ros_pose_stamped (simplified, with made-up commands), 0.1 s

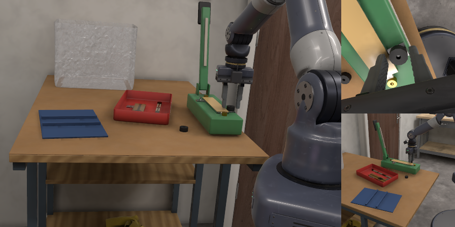R 334 -402 84, 0 -1 -100, -93 -36 1, 34. Base. Camera 93 932 402, 30 -92 -26, -94 -33 8
pose: {position: {x: 0.3336, y: -0.4024, z: 0.0841}, orientation: {x: 0.826, y: -0.564, z: 0.000, w: 0.004}}
gripper: {position: 0.0337}
base: {forward: 0.0000, left: 0.0000, turn_left: 0.000}

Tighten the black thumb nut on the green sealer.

pose: {position: {x: 0.3331, y: -0.4026, z: 0.0841}, orientation: {x: 0.826, y: -0.564, z: 0.000, w: 0.004}}
base: {forward: 0.0000, left: -0.0001, turn_left: 0.000}
